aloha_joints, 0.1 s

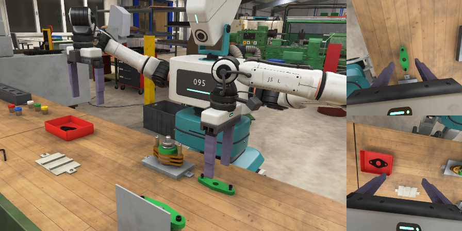R joints 134 55 -106 102 -61 105 -134, 401 -290 177, 0 0 -100, -1 100 0, 128. L joints 110 53 -91 125 109 -95 -18, 349 198 62, 0 0 -100, 100 0 0, 76. Torso joints 253. Base. Camera 934 496 418, -75 -58 -32, -62 79 2
[1.927, 0.925, -1.596, 2.177, 1.894, -1.658, -0.307, 0.59, 2.345, 0.968, -1.858, 1.773, -1.072, 1.838, -2.338, 1.00, 0.253, 0.000, 0.000, 0.000]

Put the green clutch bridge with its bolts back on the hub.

[1.919, 0.926, -1.601, 2.181, 1.884, -1.652, -0.305, 0.59, 2.346, 0.968, -1.858, 1.772, -1.072, 1.838, -2.338, 1.00, 0.253, 0.000, 0.000, 0.000]
